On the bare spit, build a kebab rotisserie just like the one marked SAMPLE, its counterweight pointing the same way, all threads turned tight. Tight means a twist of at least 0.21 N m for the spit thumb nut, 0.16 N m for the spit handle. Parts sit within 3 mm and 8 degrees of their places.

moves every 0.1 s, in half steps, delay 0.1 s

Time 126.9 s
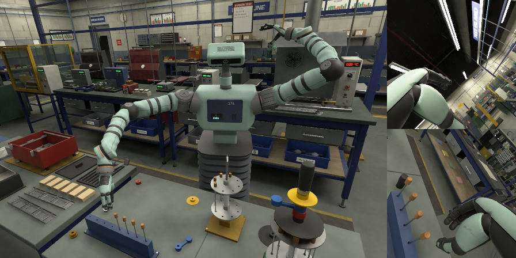C523 R412648419500600500507500400023t512521605i520557606m506557605e416584512 L600507578431550553538587467081t513510603i518411604m503410605e641539481

hold
hold
hold
R507520503
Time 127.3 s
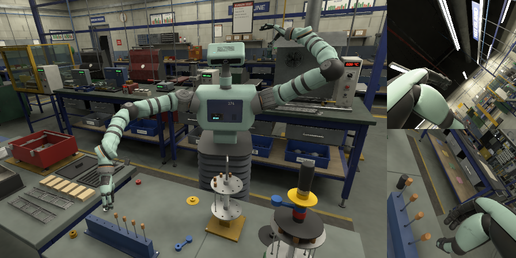C523 R413648419500600500507500400023t512521605i520557606m506557605e416584512 L600507578431550553538587467081t513510603i518411604m503410605e641539481

R511542503
R513544502
R510540501t500504500i500496500m500498500
R504534502t500506500i500494500m500495500
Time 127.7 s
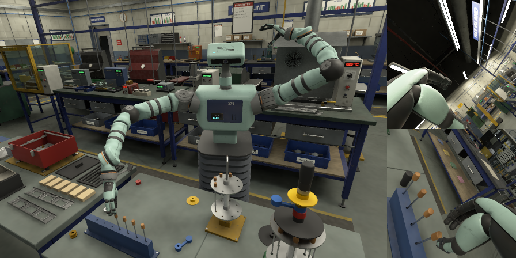C523 R415656419500600500507500400023t512521605i520557606m506557605e417588511 L600507577431550553538587467081t513510603i518411604m503410605e641539481

R502526503t500506500i500494500
R501512502t500506500i500494500m500495500
Rt500506500i500494500m500495500
Rt500506499i500494499m500495500
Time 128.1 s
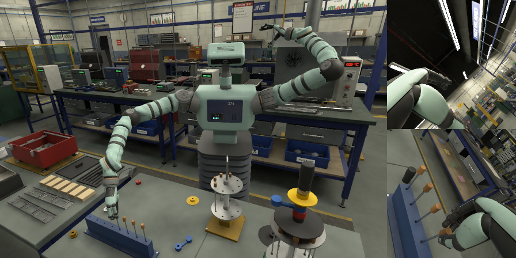C523 R415661419500600500507500400010t512528605i520550606m506551605e418592510 L600507578431550553538587467081t513510603i518411604m503410605e641539481

Rt500501499i500496499m500497500
Rt501505498m499499499
hold
Ri499499499
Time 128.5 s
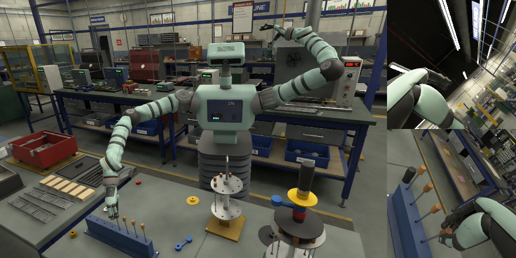C523 R415661419500600500507500400006t512529605i521547606m505550605e418592510 L600507577431550553538587467081t513510603i518411604m503410605e641539481

hold
hold
hold
R501476502
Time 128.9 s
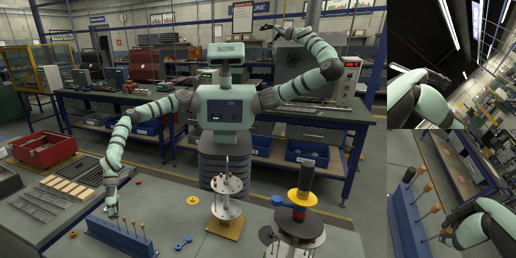C523 R415661419500600500507500400006t513530604i520548605m505550605e418592510 L600507578431550553538587467081t513510603i518411604m503410605e641539481

R501450502
R502426503
R502410503
R501404502e495450508
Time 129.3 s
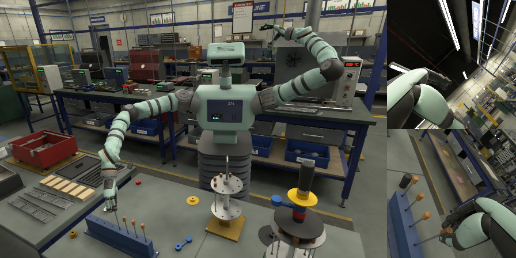C523 R415650419500600500507500400006t513530604i520548605m505550605e416586512 L600507577431550553538587467081t513510603i518411604m503410605e641539481

R501402502
R501398502502498499500
R501396502502496499500t500503499i499497499
R504396502500494500500
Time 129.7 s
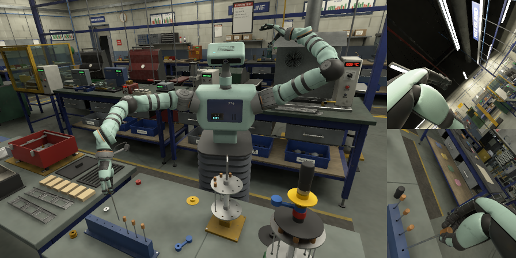C523 R415628419500600500508500400006t513530604i520548605m505550605e415576514 L600507578431550553538587467081t513510603i518411604m503410605e641539481

R512400504500494500500
R530414507500494500500
R551434511500494500500
R574454513502494499500e505470504
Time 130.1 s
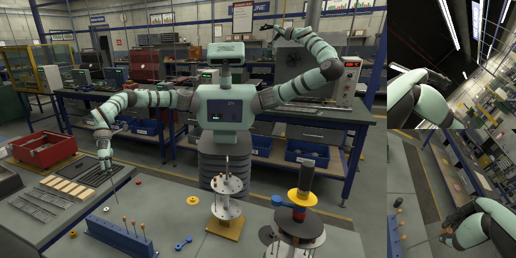C523 R420609420500600500512500401006t512530604i520548605m505550605e416568515 L600507578431550553538587467081t513510603i518411604m503410605e641539481

R591472514502494499500e507470503
R600482518500494500500
R606484519500494500500
R608484518502494499500
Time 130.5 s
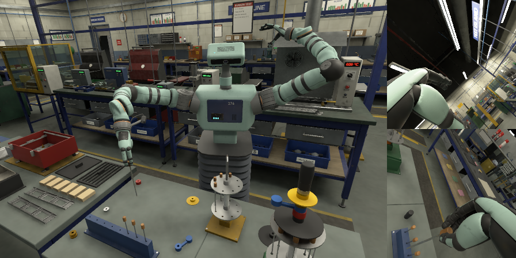C523 R440603423499600500517500401006t512530604i520548605m505550605e417562517 L600507577431550553538587467081t513510603i518411604m503410605e641539481

R608486518501494497500
R608488518499494498500
R608486518500494500500
R606486519502494499500
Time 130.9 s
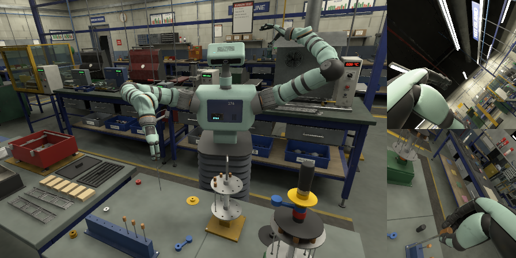C523 R463601427500600500521500402006t512530604i520548605m505550605e420559513 L600507578431550553538587467081t513510603i518411604m503410605e641539481

R606486519502494499500
R606486519500494500500
R606486519499492498500e542474462
R606486519499492498500
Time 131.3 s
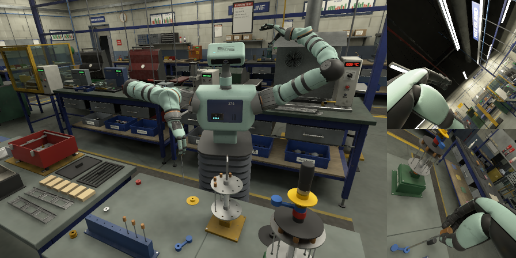C523 R487599430499600500525500403006t512530604i520548605m505550605e427554506 L600507577431550553538587467081t513510603i518411604m503410605e641539481

R606486519500494500500
R606488519502494499500
R601486520501494497500
R583488517499496498500
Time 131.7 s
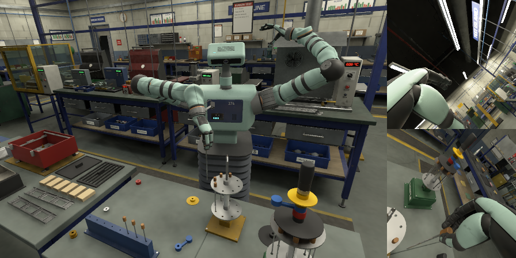C523 R511596434500600501530501405006t512530604i520548605m505550605e439549497 L600507577431550553538587467081t513510603i518411604m503410605e641539481

R562490513500496500500
R531494509
R508496505
R498496504499500498500
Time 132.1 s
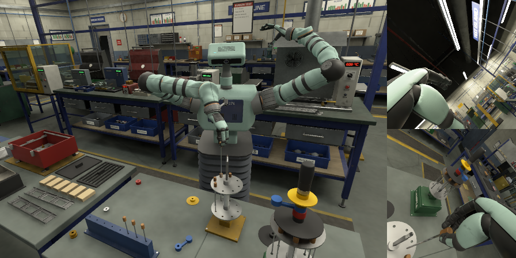C523 R522595436499600501532501405006t512530604i520548605m505550605e448546492 L601507577431550553538587467081t513510603i518411604m503410605e641539481

hold
R498498501
R500506493496500500500
R502514485494500501500
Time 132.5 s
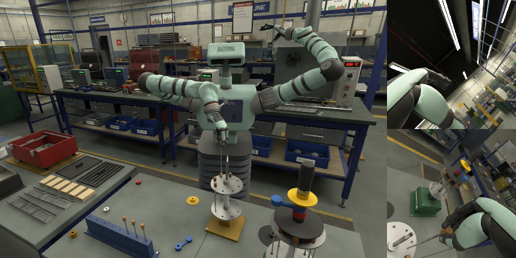C523 R522595436500600500532500405006t512530604i520548605m505550605e448546492 L600507577431550553538587467081t513510603i518411604m503410605e641539481

R503522479494500501500
R503526479492500503500
R502526485494500501500
R500522493496500500500
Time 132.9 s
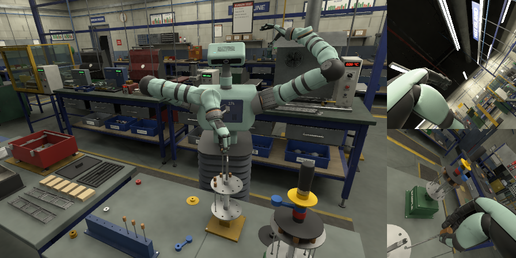C523 R523601431498600495532496405006t512530604i520548605m505550605e450549489 L601507577431550553538587467081t513510603i518411604m503410605e641539481

R497520499
R498518504
R498514504
R499510503
